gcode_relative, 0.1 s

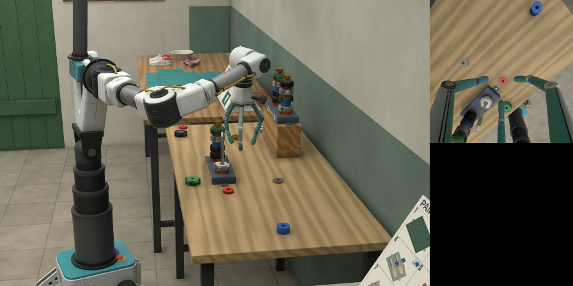R 429 -473 196, -1 1 -100, -100 4 1, 69, tips 0 -41 200, 35 21 200, -35 21 199. Base. Camera -484 -2219 917, 40 85 -34, 91 -42 0

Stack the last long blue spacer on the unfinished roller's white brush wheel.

G91 G1 X-0.3 Y-22.7 Z-9.6 A0.0 B0.0 C0.0 S68.4
